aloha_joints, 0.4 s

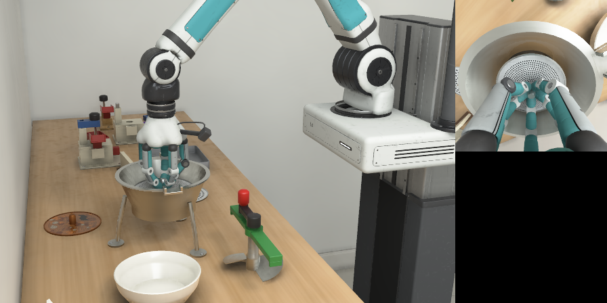R joints -6 26 110 -1 43 6, 557 50 136, 0 -1 -100, 100 0 0, 10, tips 0 -13 145, 12 -4 146, 8 10 146, -7 10 146, -12 -4 146. Torso joints 748. Camera 768 1230 588, -27 -91 -31, -96 29 1
[-0.103, 0.457, 1.925, -0.009, 0.757, 0.109, 0.06, 0.000, -0.013, 0.145, 0.012, -0.004, 0.146, 0.008, 0.010, 0.146, -0.007, 0.010, 0.146, -0.012, -0.004, 0.146, 0.748]

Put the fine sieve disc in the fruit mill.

[-0.101, 0.477, 1.931, -0.007, 0.729, 0.106, 0.04, 0.000, 0.004, 0.134, -0.016, 0.004, 0.125, -0.010, -0.013, 0.125, 0.009, -0.012, 0.126, 0.015, 0.005, 0.125, 0.748]
